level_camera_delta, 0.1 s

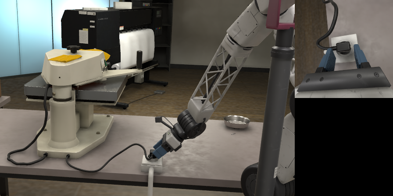R 66 651 1494, -71 71 5, 6 -1 100, 50. Camera 731, 1 27 96, 100 -3 0

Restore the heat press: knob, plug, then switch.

R509482505
